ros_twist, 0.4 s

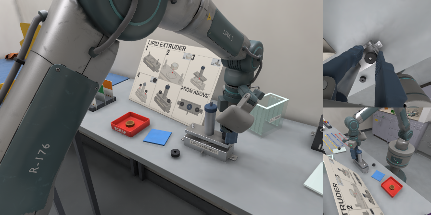R 556 -301 76, 0 0 -100, -96 -29 0, 36. Camera -7 -267 473, 84 26 -47, 28 -96 -4

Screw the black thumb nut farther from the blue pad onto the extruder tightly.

twist: {linear: {x: 0.005, y: 0.001, z: -0.001}, angular: {x: 0.02, y: 0.00, z: 0.05}}
gripper: {position: 0.022}
